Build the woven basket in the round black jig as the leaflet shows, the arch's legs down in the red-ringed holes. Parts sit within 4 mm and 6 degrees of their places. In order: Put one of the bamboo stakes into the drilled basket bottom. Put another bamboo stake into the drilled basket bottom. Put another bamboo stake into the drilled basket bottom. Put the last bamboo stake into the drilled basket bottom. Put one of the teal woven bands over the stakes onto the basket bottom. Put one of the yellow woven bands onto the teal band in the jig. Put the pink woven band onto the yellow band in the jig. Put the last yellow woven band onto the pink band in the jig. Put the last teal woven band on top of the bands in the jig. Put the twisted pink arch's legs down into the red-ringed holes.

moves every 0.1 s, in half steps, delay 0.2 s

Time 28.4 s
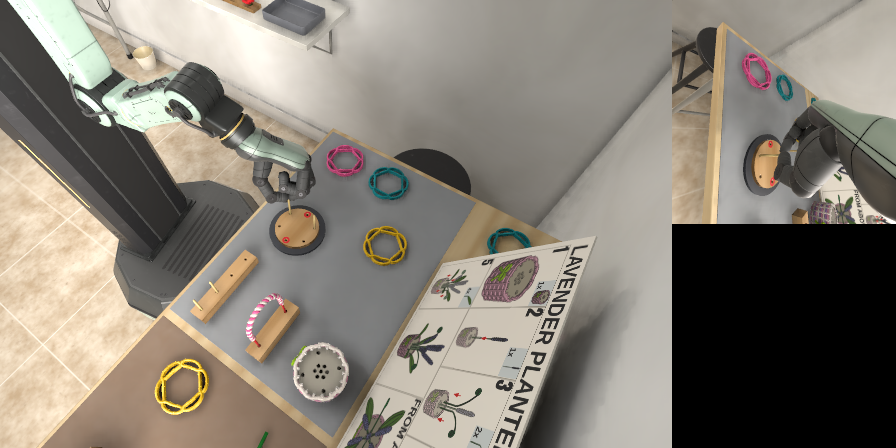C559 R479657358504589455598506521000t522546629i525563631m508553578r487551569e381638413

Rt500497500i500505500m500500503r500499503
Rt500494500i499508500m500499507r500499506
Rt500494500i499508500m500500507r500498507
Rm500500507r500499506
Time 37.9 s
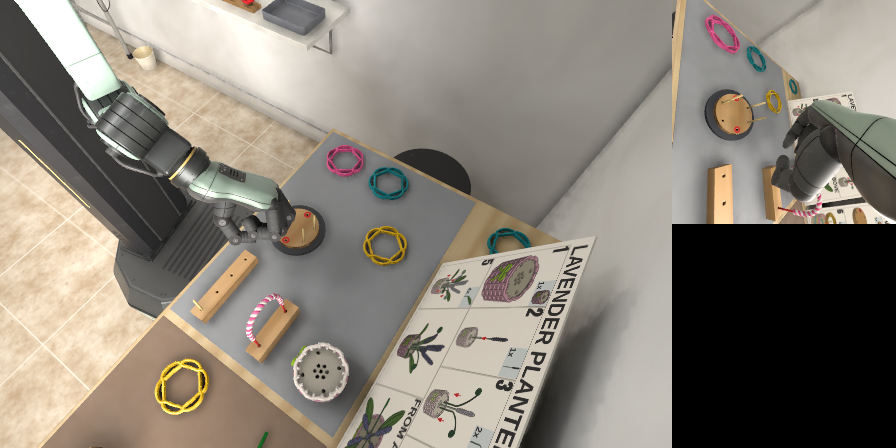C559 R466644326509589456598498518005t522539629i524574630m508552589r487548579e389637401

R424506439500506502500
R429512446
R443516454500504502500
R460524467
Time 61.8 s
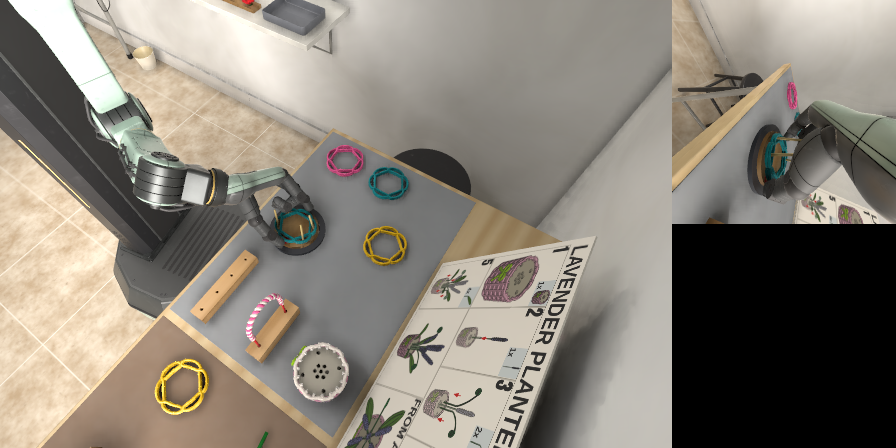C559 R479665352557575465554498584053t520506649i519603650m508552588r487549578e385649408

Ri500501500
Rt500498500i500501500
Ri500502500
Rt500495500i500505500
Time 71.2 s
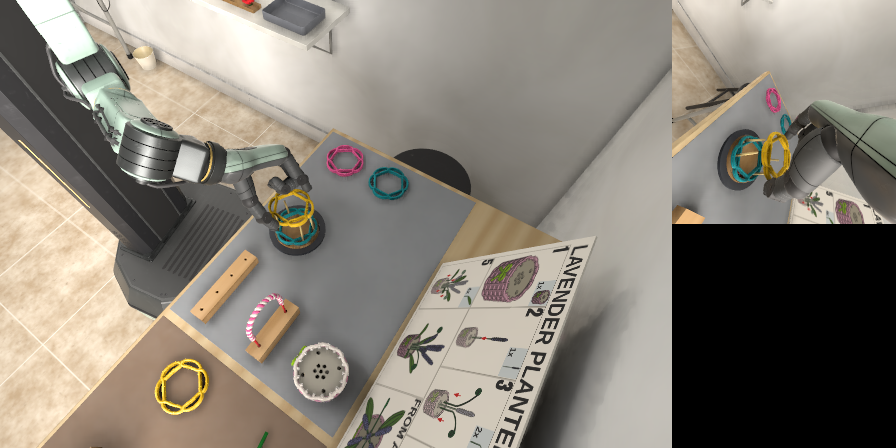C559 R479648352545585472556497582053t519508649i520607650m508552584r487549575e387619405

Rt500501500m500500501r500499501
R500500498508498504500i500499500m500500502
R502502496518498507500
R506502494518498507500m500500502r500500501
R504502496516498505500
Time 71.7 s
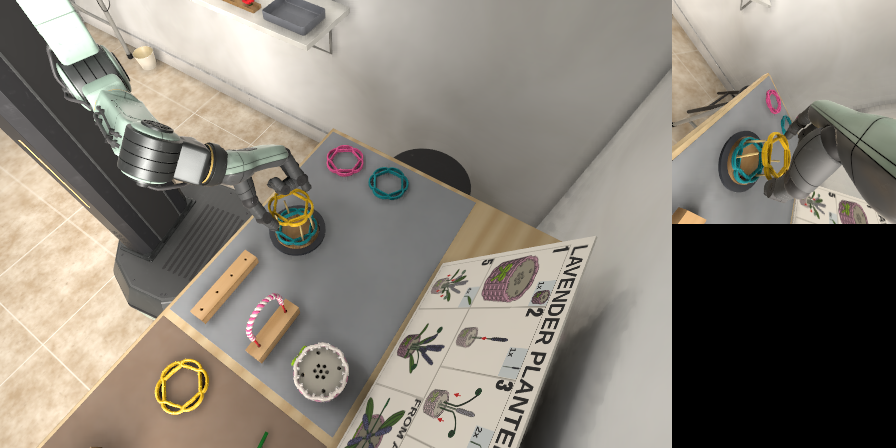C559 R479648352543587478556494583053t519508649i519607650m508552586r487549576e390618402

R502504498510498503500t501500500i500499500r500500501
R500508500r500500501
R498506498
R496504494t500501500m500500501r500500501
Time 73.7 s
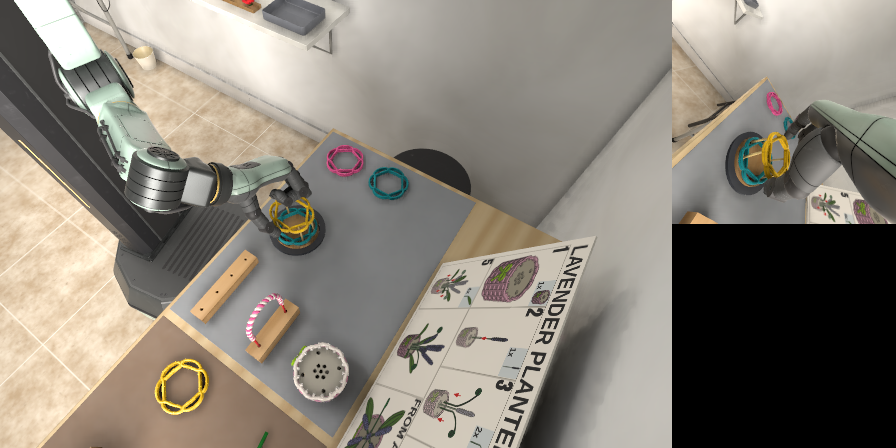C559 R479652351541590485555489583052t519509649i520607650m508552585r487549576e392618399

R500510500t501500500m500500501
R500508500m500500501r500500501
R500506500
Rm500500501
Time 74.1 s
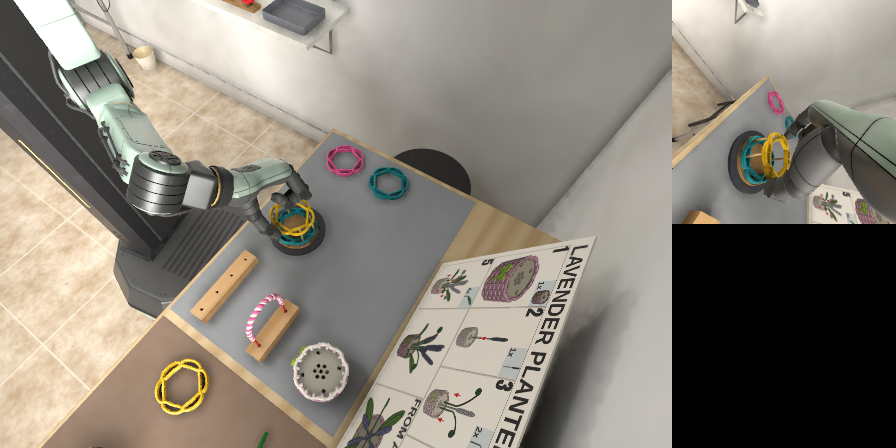C559 R479654350541590485555489583053t519508649i520607650m508552587r487548577e392618399

hold
hold
R500504504494500500500
R500508508486502497500
R501508510480502495500
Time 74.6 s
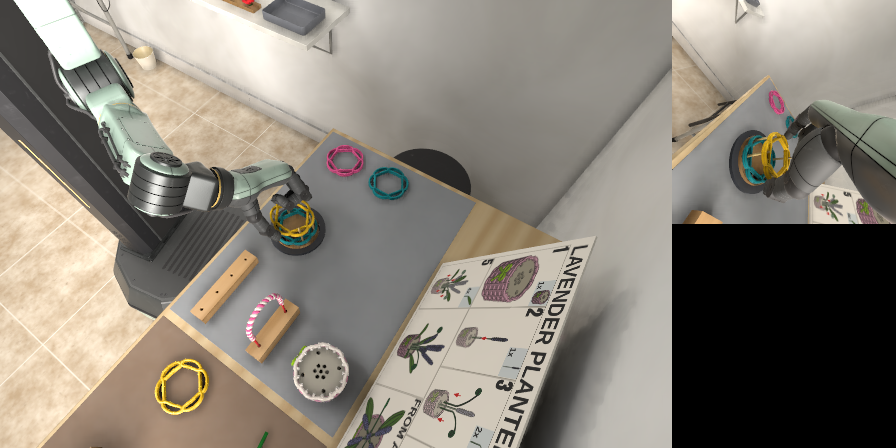C559 R479655350541590484555489583053t520508649i520607650m508552588r487548578e391618399

R501512510478500495500
R502516506484500495500
R502522502490500495500
R502526502
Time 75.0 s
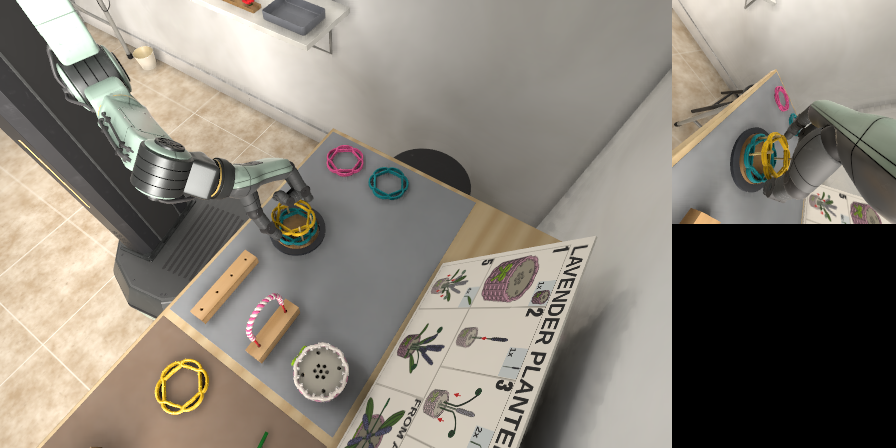C559 R480657352544585472555499583053t520508649i520607650m508552588r487548578e387619406

R502524500
R500512500
hold
hold
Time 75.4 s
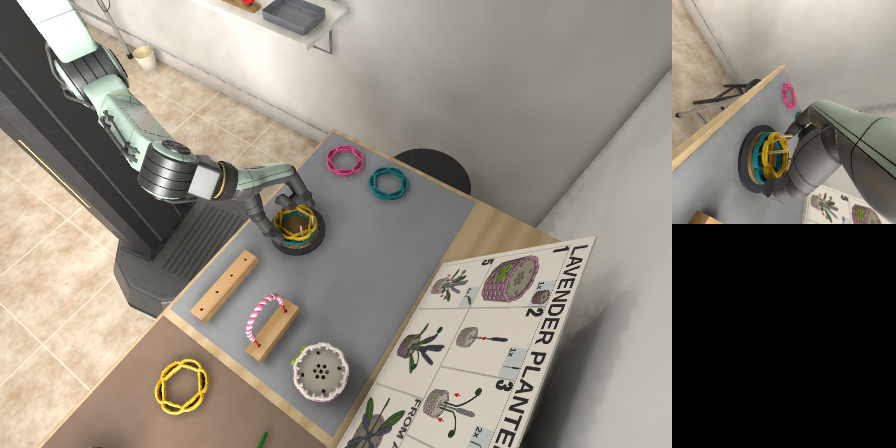C559 R480662352545584469555501583053t520508649i520607650m508552588r487548578e386619407

R500500500
hold
hold
hold
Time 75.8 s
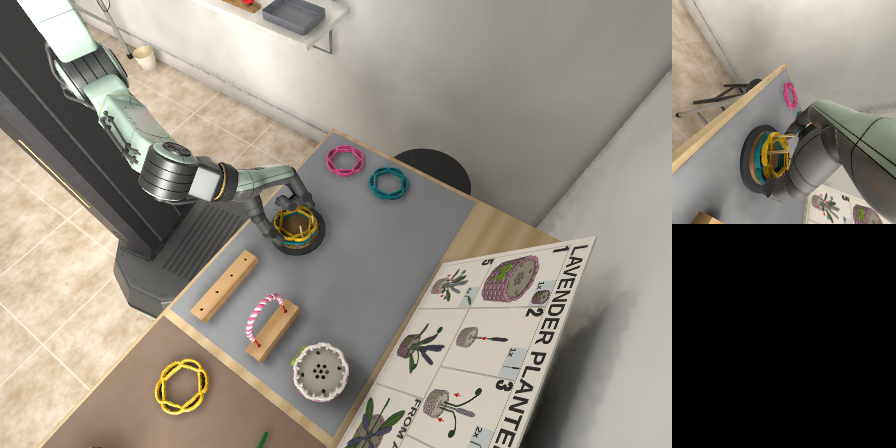C559 R480662352545584469555501583053t520508649i520607650m508552588r487548578e386619407

Rt500499500i500501500
hold
Rt500498500i500502500
hold
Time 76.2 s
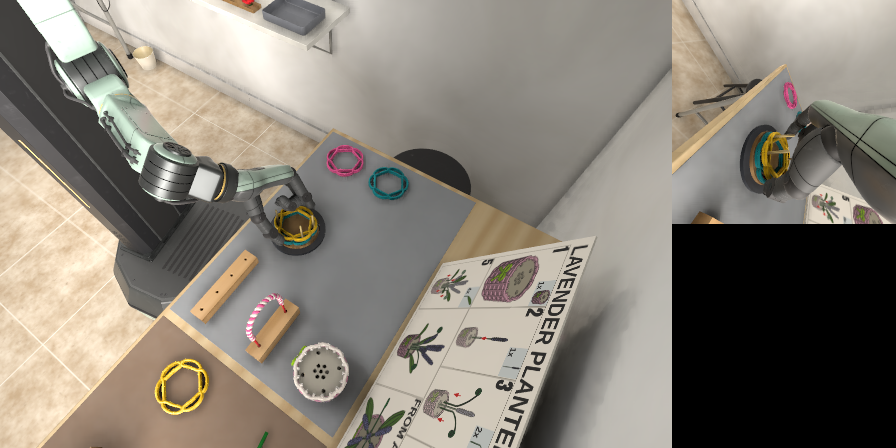C559 R480662352545584469555501583054t520507649i520607650m508552588r487548578e386619407

Rt500497500i500503500
Rt500492500i500507500
Rt500492500i500507500m500500501r500500501
Ri500504500m500500502r500500502
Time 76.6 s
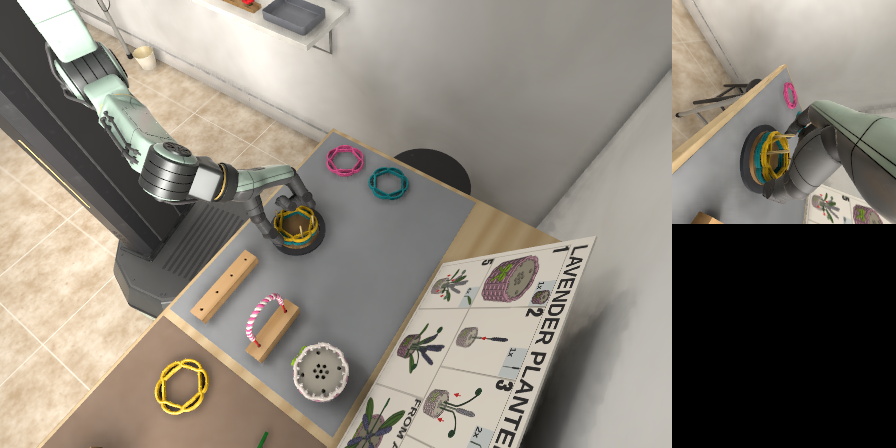C559 R480662352545584469555501583058t520504649i520610650m508552588r487548578e386619407

R500496500i500500499
R500476500i500499500
R502454500
R504440506500498502500
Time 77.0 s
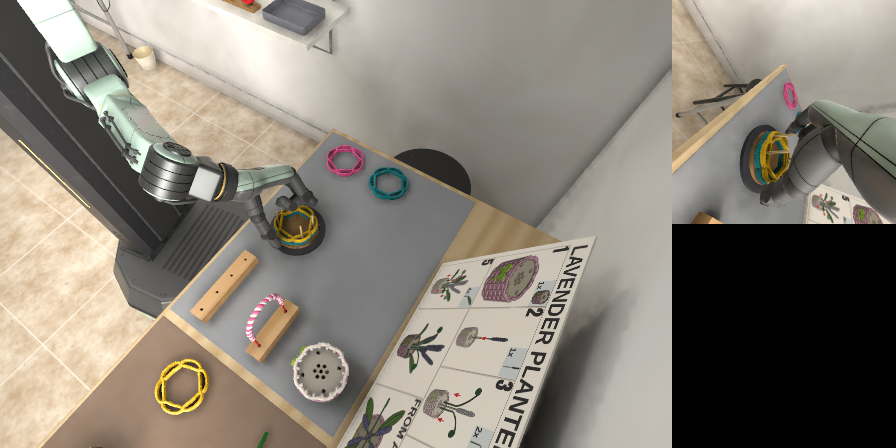C559 R480661352545584469555501583067t520497649i520615650m508552589r487548580e386619407

R509436519502494502500
R525448546502482502500
R542466571502472502500
R549484585504466504500
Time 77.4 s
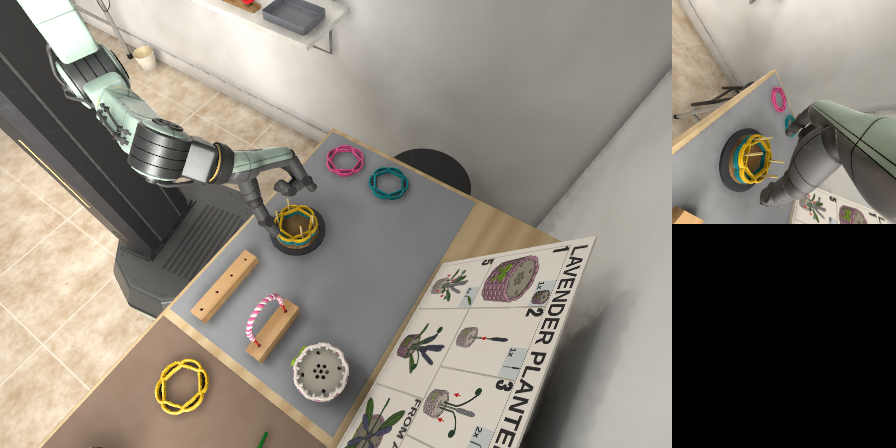C559 R482648355545584471552501585068t520497649i520615650m508552590r487548580e389619405

R550496591506464504500
R552500593506464502500
R550502593504464502500
R549514587504464504500
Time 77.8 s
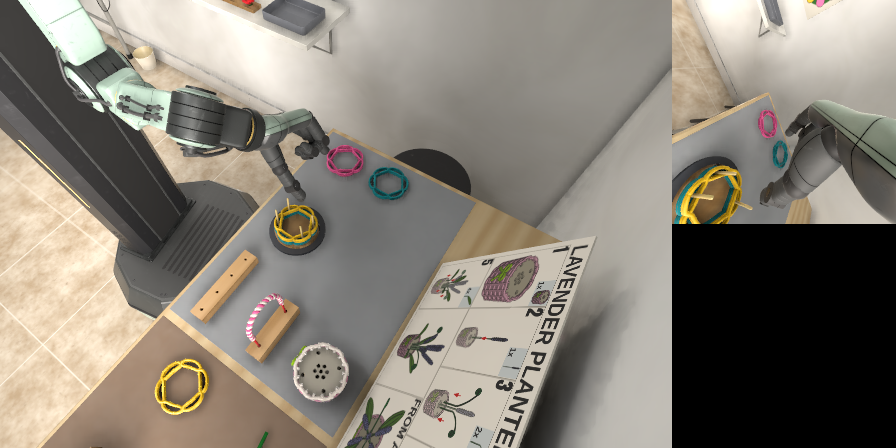C559 R492645374548586485529501596068t520497649i520615650m508552590r487548580e396618402

R543528577504468504500
R533546556504478502500
R520556535504486500500
R509552517
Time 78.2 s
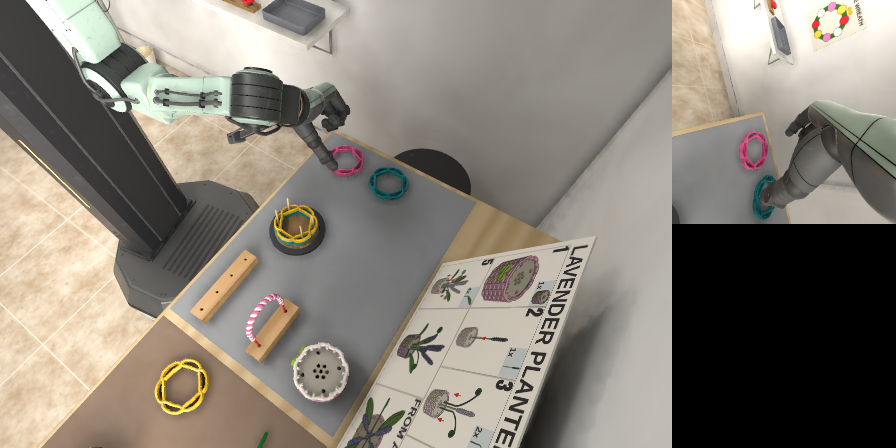C559 R503649393548588498505500600068t520497649i520615650m508552590r487548580e404616401

R502540504502498498500
R500524502
hold
hold
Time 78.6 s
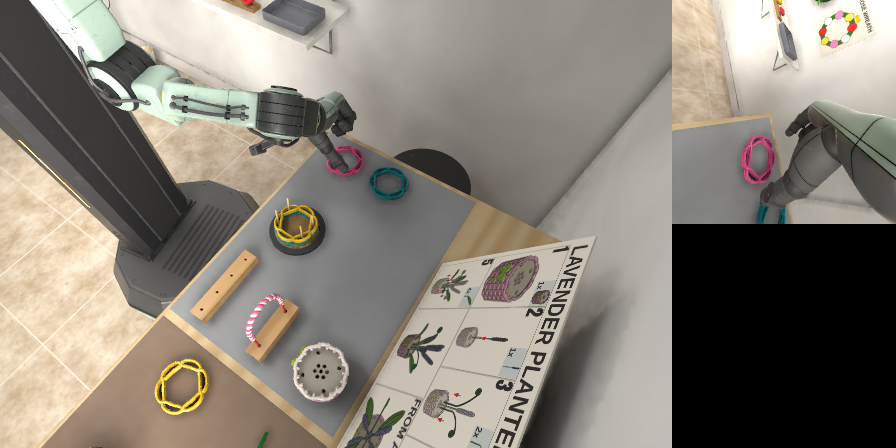C559 R504659396548588502501498600068t520497649i520615650m508552590r487548580e404616402

hold
R500512498
R500526498
R502530498
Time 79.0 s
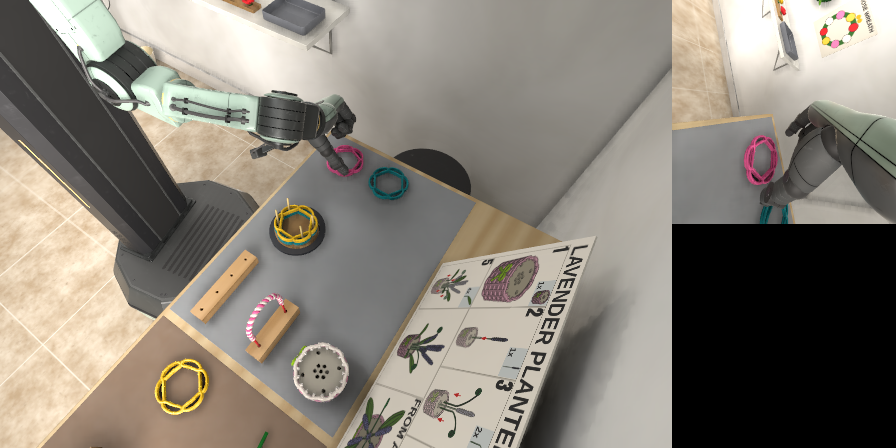C559 R505661396548588501501498600068t520497649i520615650m508552590r487548580e404616402

R500526498
R500522500
R500520500
R500512500
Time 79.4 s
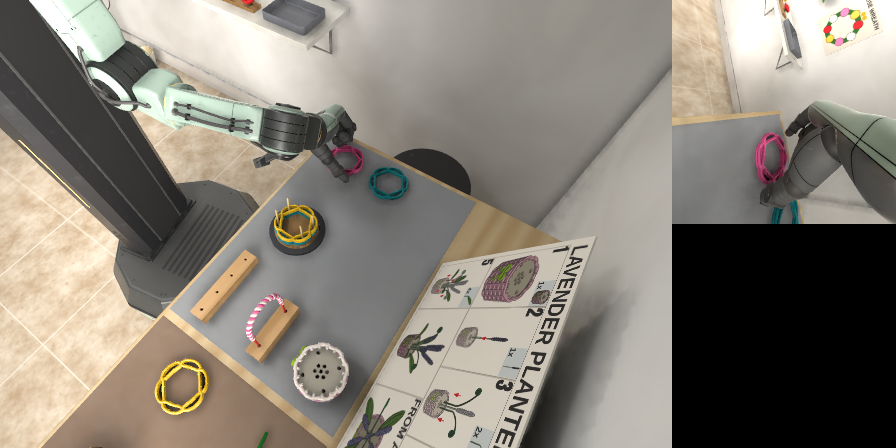C559 R505667396548588502501498600068t520497649i520615650m508552590r487548580e404616402

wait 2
Rt501504500i500498500
Rt501505500i500496500
Rt501505500
Rt501506500i500496499
Ri500496499
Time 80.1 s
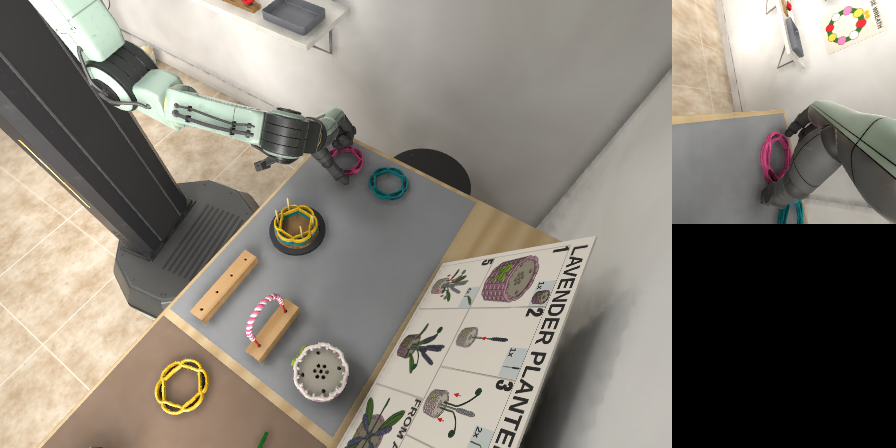C559 R505668396548588501501498600063t519500648i520611650m508552590r487548580e404616402

Ri500499500
Ri500499500
hold
hold
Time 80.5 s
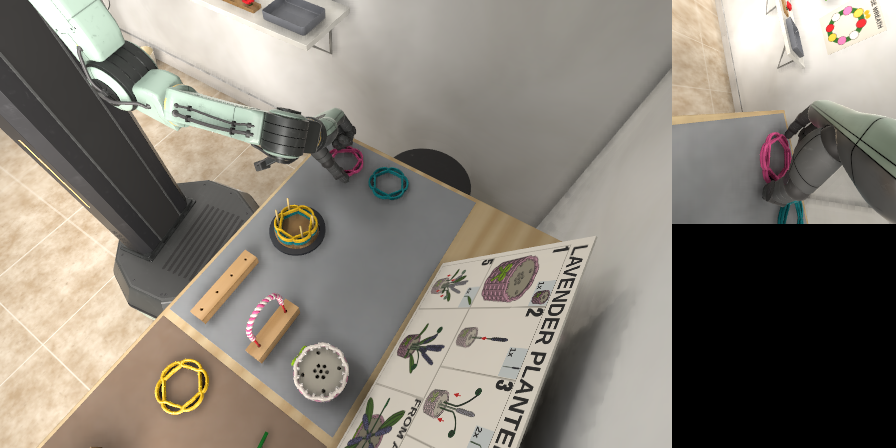C559 R505668396548588501501498600058t519503648i520608650m508552590r487548580e404616402

Rt501503501
Ri499499501
hold
Rt502504500i500498500
R500490500t501503500i501496500m500500499r500500499
R500472500t501506500i501493500m500500496r500500497
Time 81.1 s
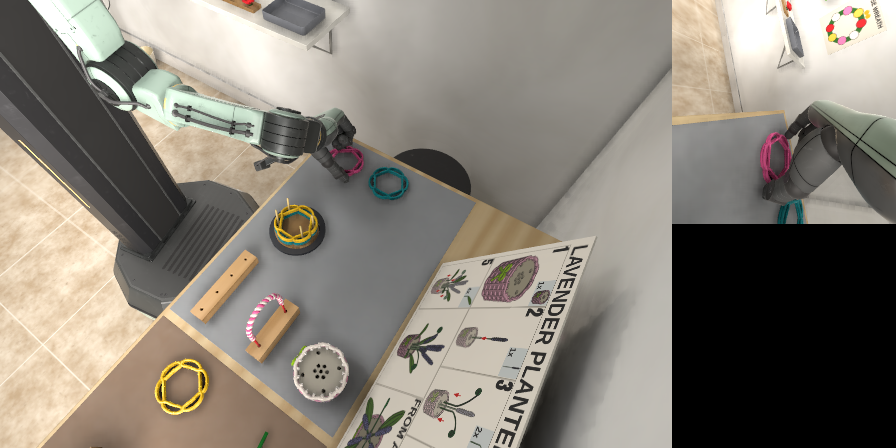C559 R505668396548588501501498600058t519504649i519608650m508552590r487548580e404616402

R500452498r500500496
R498438496t499505500m500500496r500500496
R495432490500504500500t499504500i500496500m500500496r500500497
R491434483500506500500t500502500i500497500r500501497
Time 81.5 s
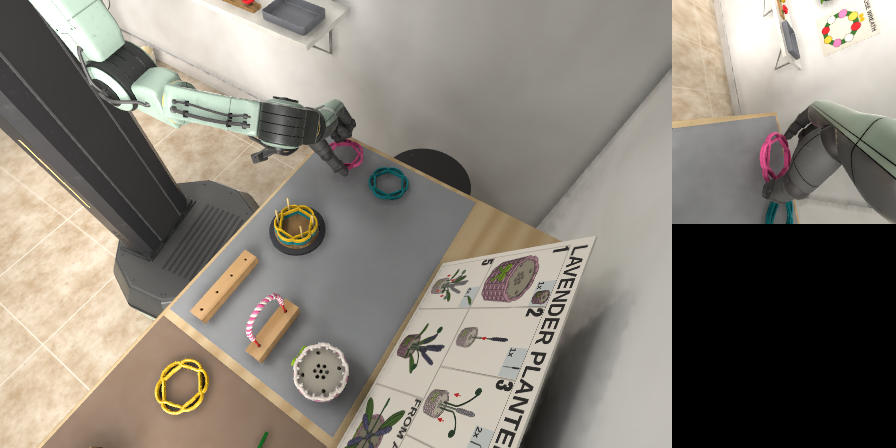C559 R504658396548588501501498600055t519505649i520606650m508552585r487549576e404616402

R486440473500510500500i500498500m500500499r500501499
R479446459500516500500t500501500i500499500m500500501r500500501
R467460444502522502500m500500502r500500502
R458478429502530502500m500500503r500500502
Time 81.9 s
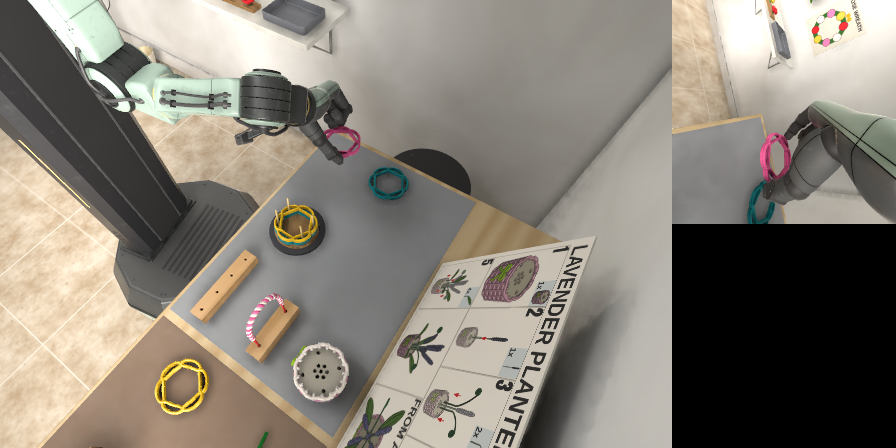C559 R501645389548587497509498600055t519505649i520606650m508552583r487549574e403616401

R455492419500532500500t500501500r500500502
R453498415498534500500m500500502
R453502417498534500500r500499502
R453506419500534500500m500500501
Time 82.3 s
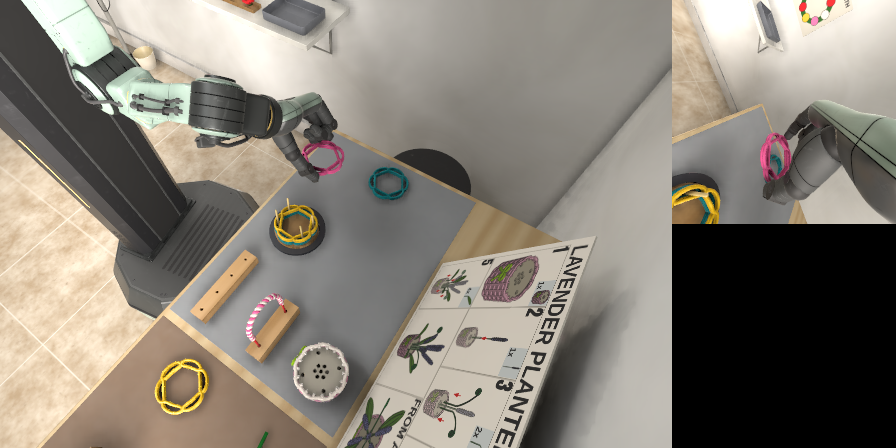C559 R491642372546588487532498595056t519505649i520606650m508552586r487549576e396617401

R457510425500530502500m500500501r500500501
R466518438498524502500
R477524456498518502500
R487526477498510500500
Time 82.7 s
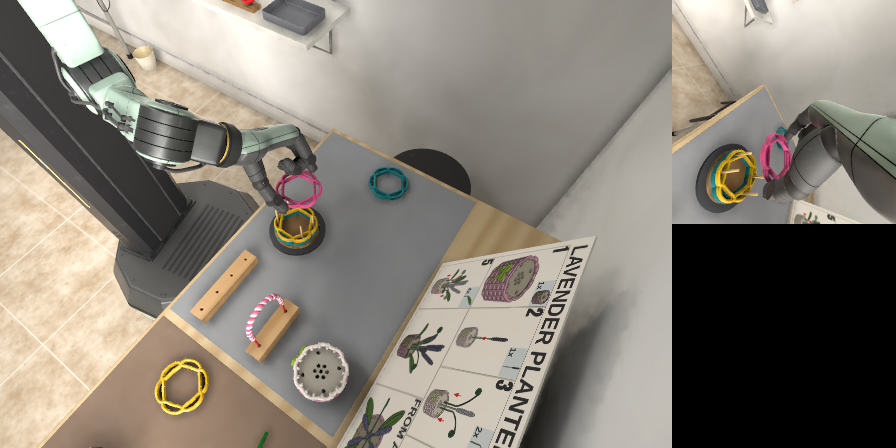C559 R482644356542588477552497585055t519505649i520606650m508552587r487549578e391618401

R495520490498504500500
R498510498m500500501
R500504500
hold
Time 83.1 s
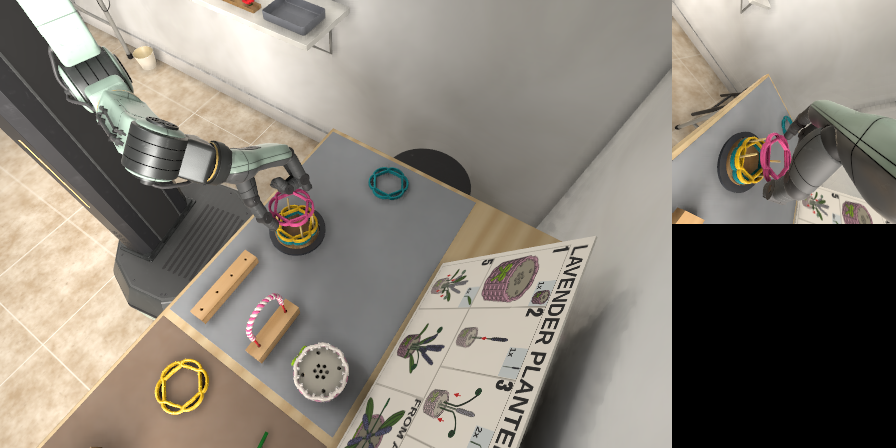C559 R480648352541588475556498583055t519505649i520606650m508552588r487549578e390618402

hold
hold
R504500500497504510500
R510500501495508518500
R512500501495508518500
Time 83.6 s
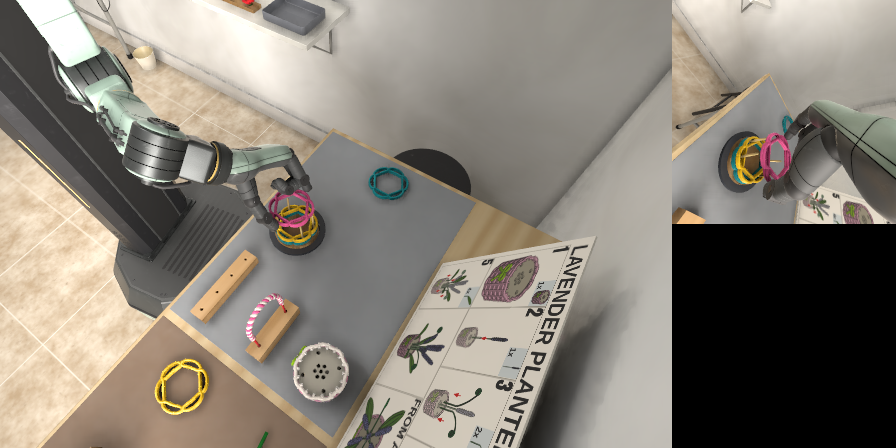C559 R480648352540588474556499583055t519505649i520606650m508552588r487549578e391618402

R508502500495506516500
R506502500497504514500
R504500498497504510500
R502504500498502506500i500500501
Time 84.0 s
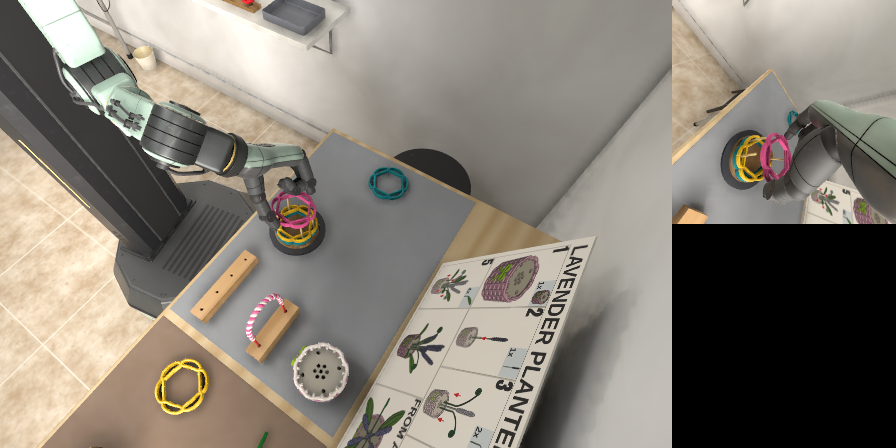C559 R481649352526591469560509579055t519505649i520606650m508552588r487549578e394618400

R500508502
R500506504i500498500
R498502504t500502500
R498500504t500505501i500495500m500500498r500500499
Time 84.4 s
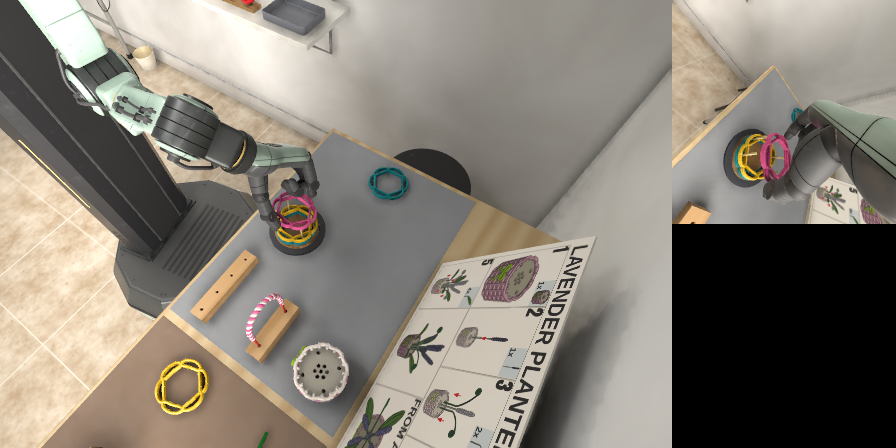C559 R481650352522592468561513578055t519505649i520606651m508552588r487549578e395618400

Rt501504500i500497500m500500497r500500498
R500504502t500503500
R500508502t500502500i500498500
R500506500t500501500
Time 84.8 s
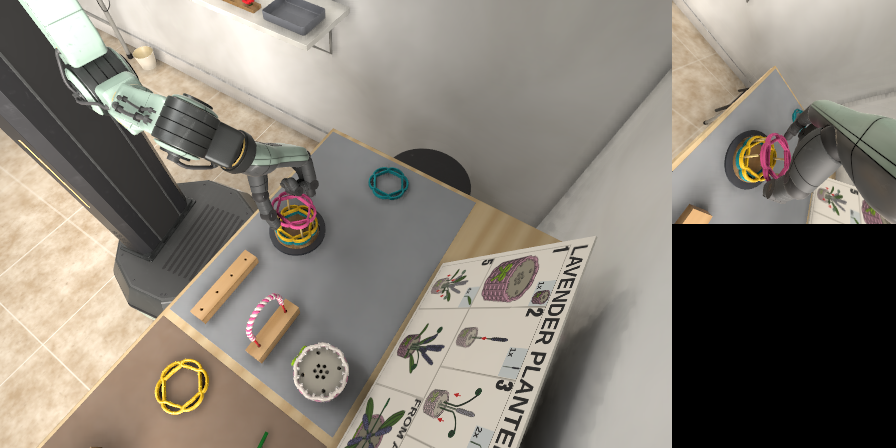C559 R481650353522592468561513578054t519506649i519605650m508552586r487549576e394618401

Ri500499500m500500501
R502500496r500500501
Rt500501500
R500504500m500500501
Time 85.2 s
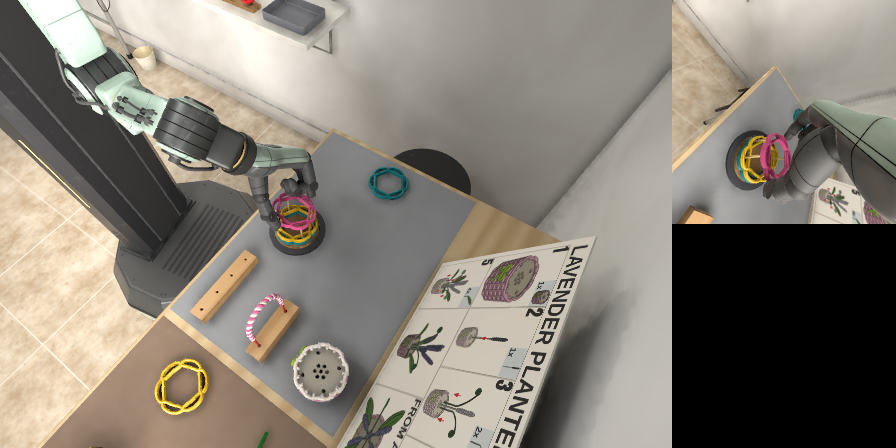C559 R481651353522592468561513578054t519506649i519605650m508552586r487549576e394618401

R498508500r500500501
R500510500m500500501
R500510500
R500510500
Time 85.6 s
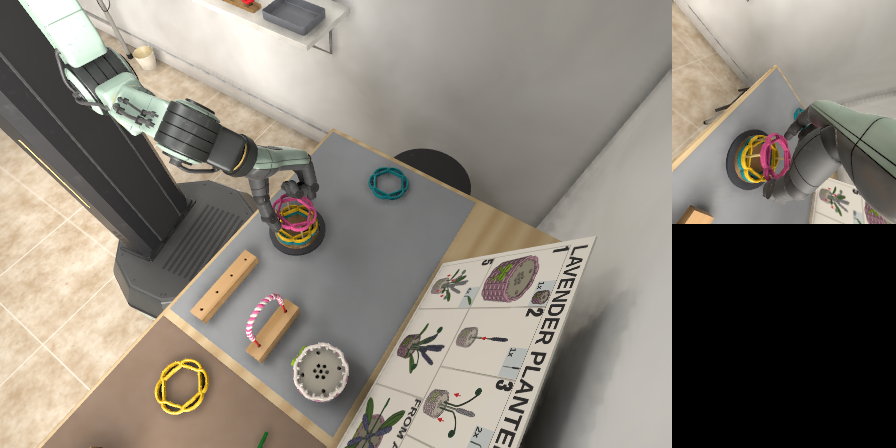C559 R481652352522592468561513578054t519506649i519605650m508552587r487549577e394618401

R500508500r500500501
hold
Rm500500501
hold
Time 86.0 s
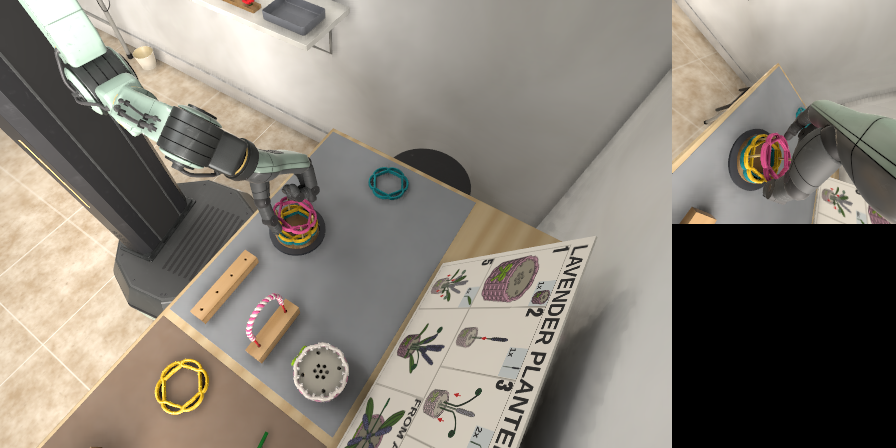C559 R481654352522592468561513578054t519506649i519605650m508552587r487549578e394618401

hold
hold
hold
R498504500502498494500
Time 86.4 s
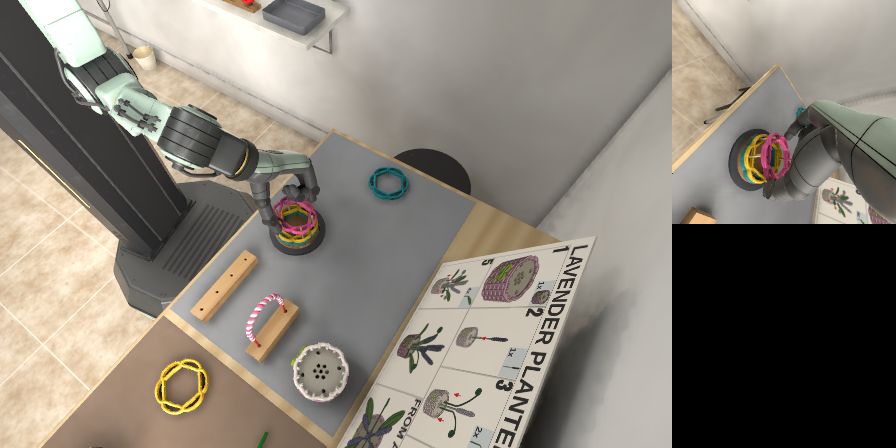C559 R481654352522592468561513578054t519506649i519605650m508552588r487549578e394618401

R496506500503496486500
R492508500501496480500
R490510499501494478500
R492510498501494480500
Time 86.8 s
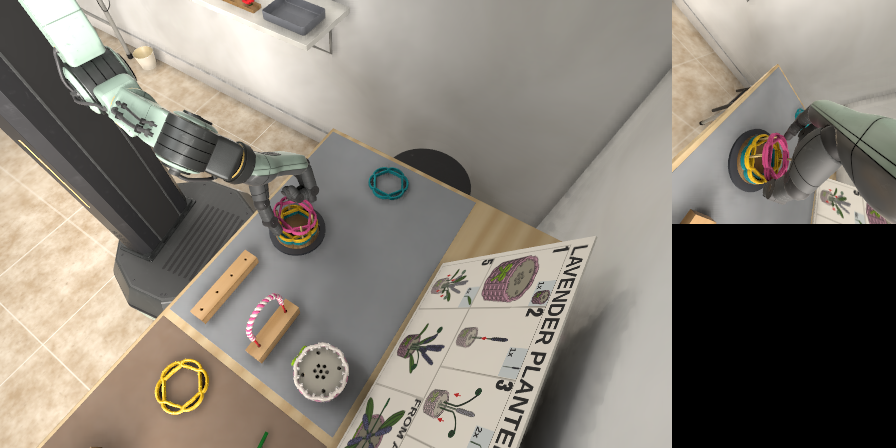C559 R481655352529591469560507580054t519506649i519605650m508552588r487549578e390618403

R494512498501496484500
R498516498501498490500
R498520500
R500512500
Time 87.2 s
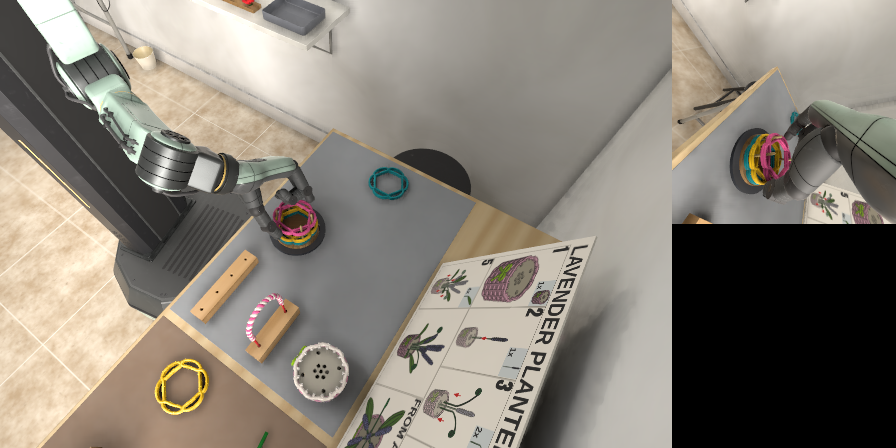C559 R480657352543586472557499582054t519506649i519605650m508552588r487549578e387619406

hold
hold
hold
hold
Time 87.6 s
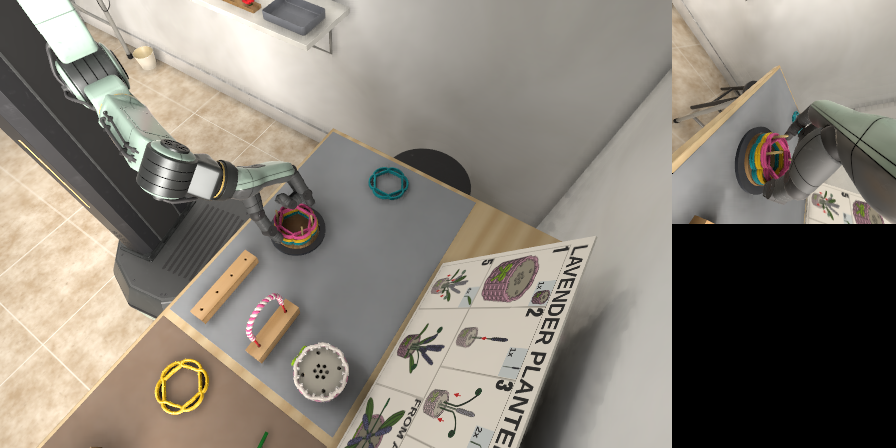C559 R480659352543586472557498582054t519506649i519605650m508552588r487549578e387619406

Rt501500500i500499500
Rt500499500i500501500
hold
Rt500498500i500502500
Ri500502500
Rt500495500i500505500
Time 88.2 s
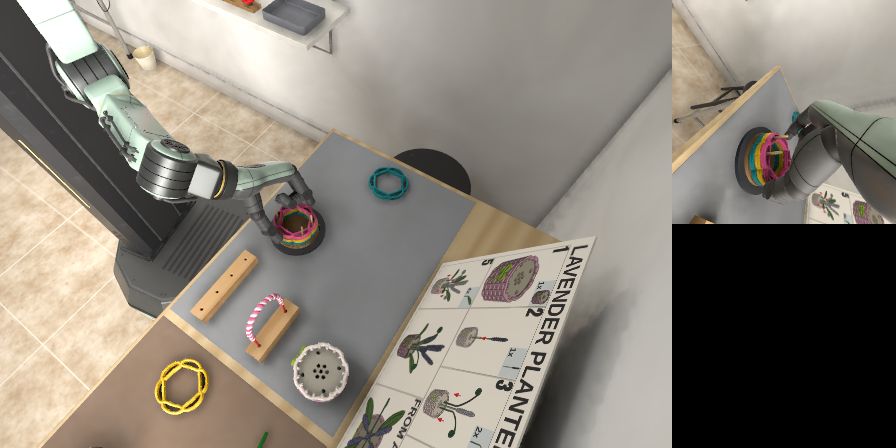C559 R480659352543586472557498582056t520504649i519606650m508552588r487549578e387619406

Rt500493500i500508500m500500501r500500501
hold
hold
hold
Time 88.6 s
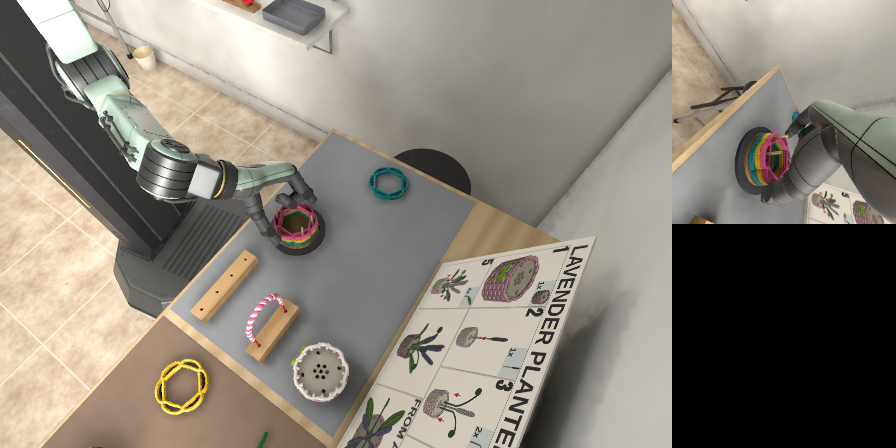C559 R480659352543586472557498582067t519497649i519614650m508552589r487549579e387619406

hold
R500488500
R500468500
R495452492
R487444477500506500500m500500501
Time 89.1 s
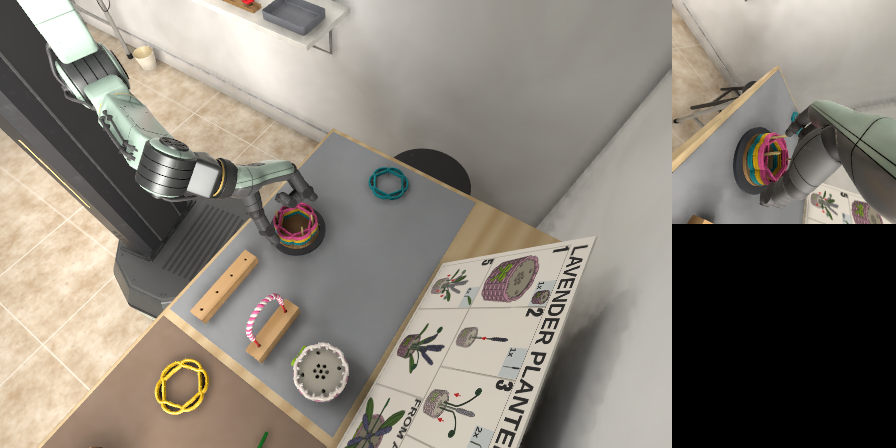C559 R480656352543586472557498582068t519497649i519615650m508552589r487549579e387619406

R475450454502512500500
R462466432502518500500
R453482417502524502500
R449494413502526502500
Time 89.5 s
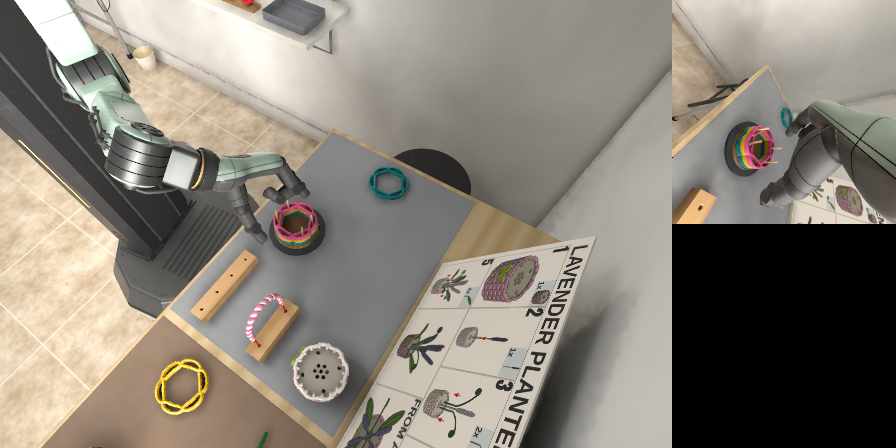C559 R475646343541586469564497577068t519497649i519615650m508552590r487549579e388618402

R449498411502526502500
R449500411502526502500
R449500411502526502500
R449500411502526504500
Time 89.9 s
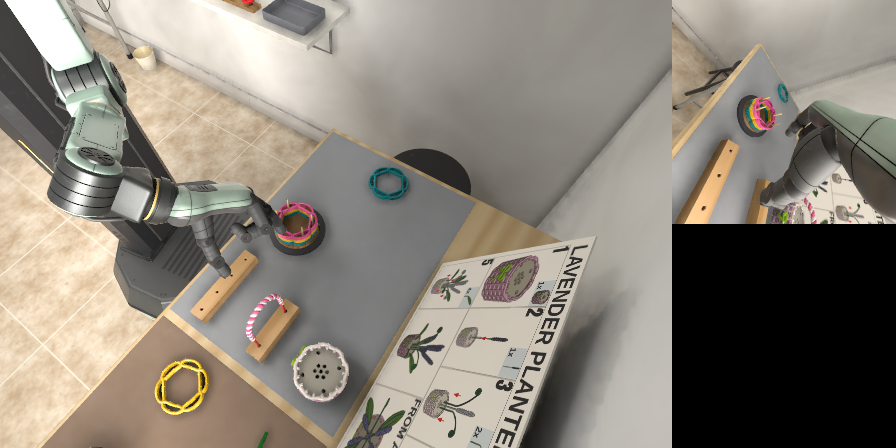C559 R463645323534587464577496563068t519497649i519615650m508552590r487549579e389618396

R449500411500526504500
R449502411500526502500
R449502411500526502500
R449504411502526504500
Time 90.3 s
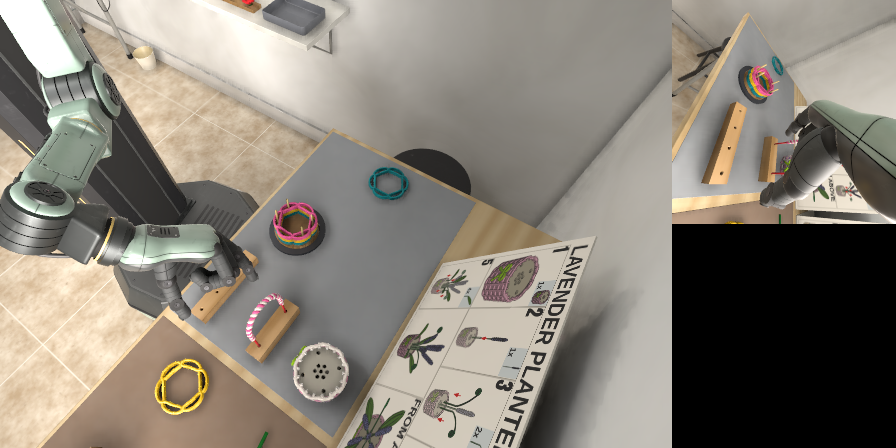C559 R451645303525588460588496547068t519497649i519615650m508552590r487549579e389616387

R453512415502524502500
R457526419500522502500
R462538436500520502500
R475548456500514502500
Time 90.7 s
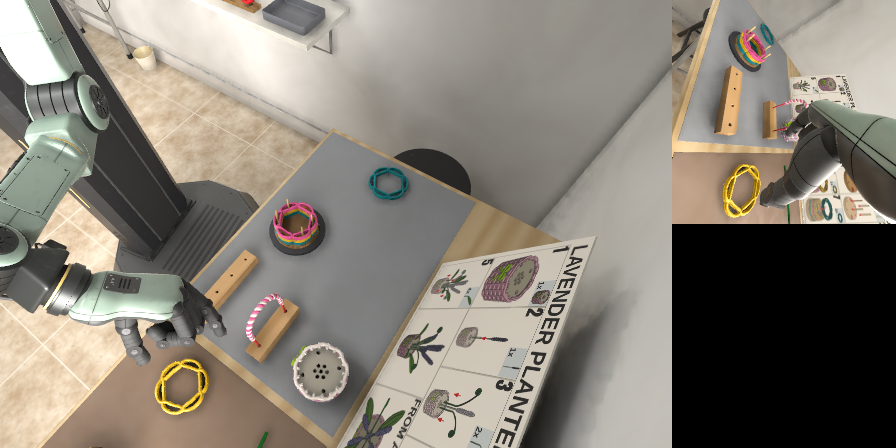C559 R440648284516589458595497530068t519497649i519615650m508552590r487549579e388613377

R486550475498508502500
R495544490
R500530498
hold
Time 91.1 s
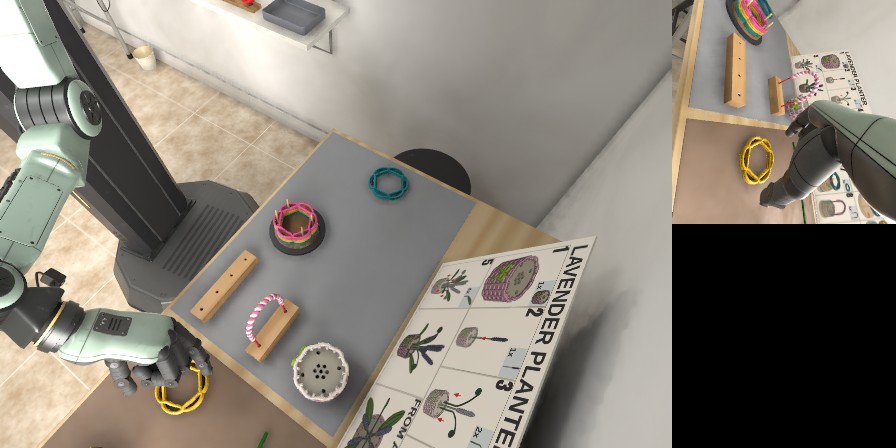C559 R436658277513589457597498524068t519497649i519615650m508552590r487549579e387612375

R500502500
hold
hold
R502512502
R502524502
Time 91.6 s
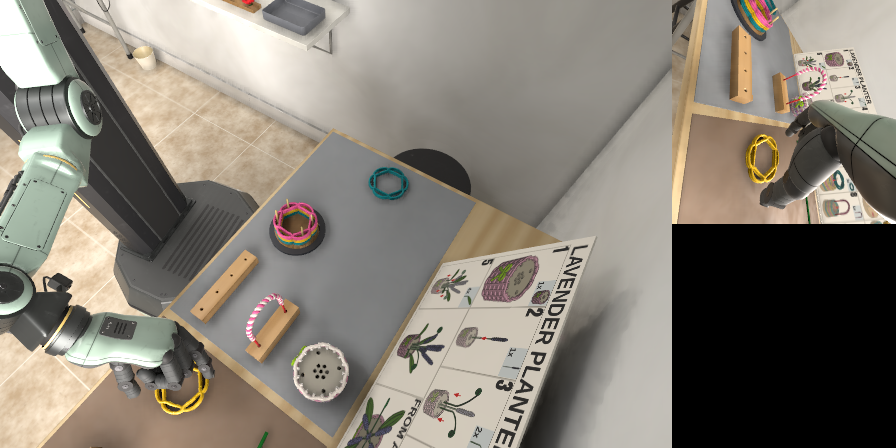C559 R436660277513589456597498524068t519497649i519615650m508552590r487549579e387612375

R502528502
R500526500500498500500
R500524500
R500518500
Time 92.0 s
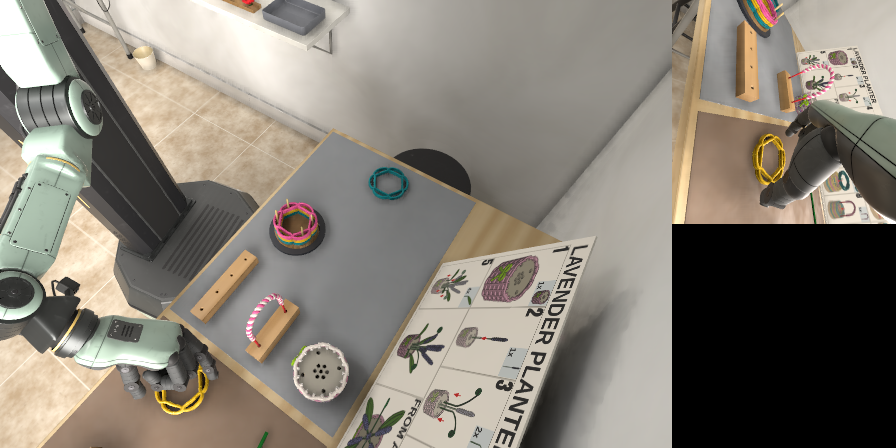C559 R436666277513589456597498524068t519497649i519615650m508552590r487549579e387612375

R500510500
hold
hold
Rt500504500i500497500
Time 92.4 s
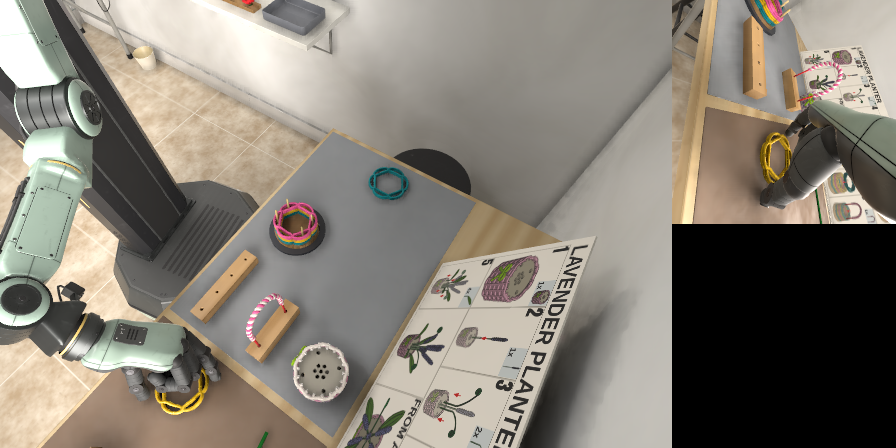C559 R436668277513589456597498525068t519497649i519615650m508552590r487549579e387612375

Rt500506500i500495500
hold
Rt501503500i500499500
Rt501505501i500496501m500500498r500500499
Rt501508501i500493501m500499496r500500496
hold
Rm500500496r500500496
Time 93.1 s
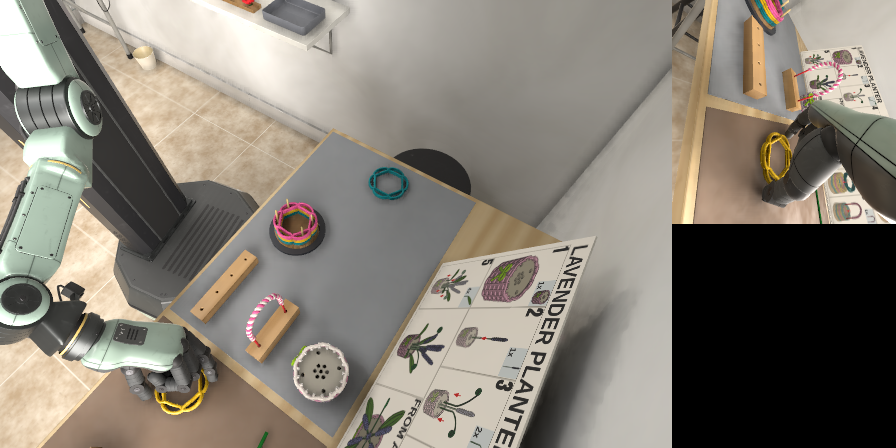C559 R436668277513589456597498525059t519502649i519608651m508552589r487549579e387612375

Rm500500496r500500497
Rm500500496r500500497
Rm500500496r500501497
Rm500500497r500501497
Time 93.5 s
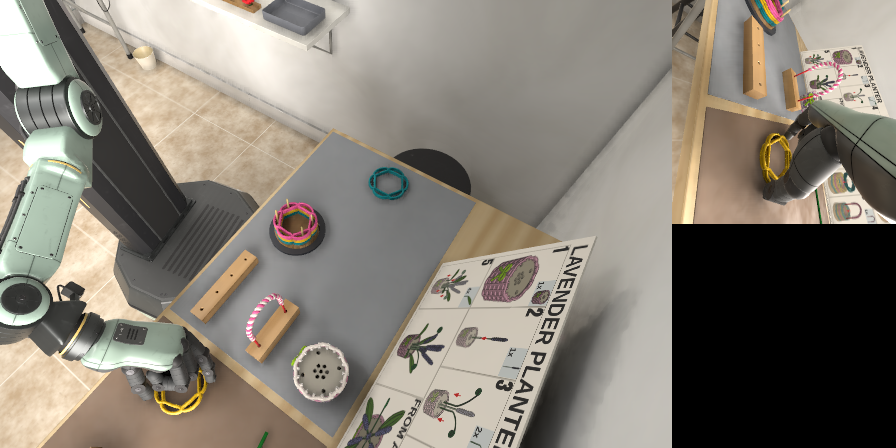C559 R436668277513589456597498525056t518504649i519607651m508552583r487549573e387612375

Rm500501497
R502490500r500501498
R502470500m500501498
R500450500m500501499
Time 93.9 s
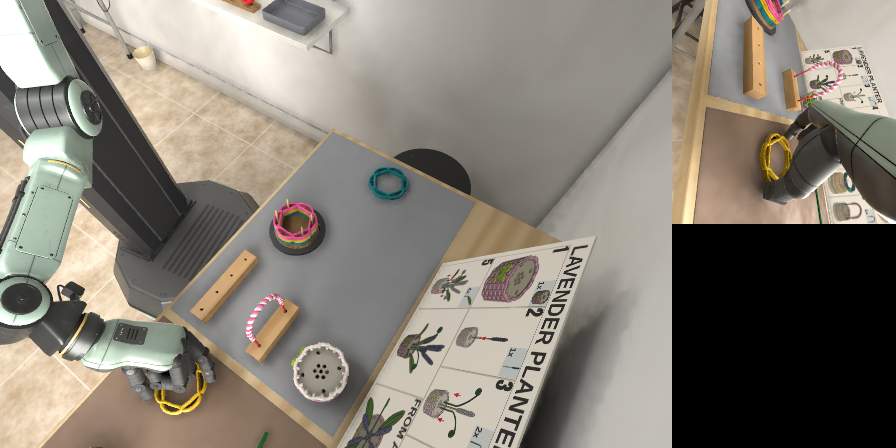C559 R436668277513589456597498525056t519505649i519606651m508552579r487550570e387612375

R502436504
R505432510500498500500
R511434519500494500500t500504500i501496500
R516438529500492500500
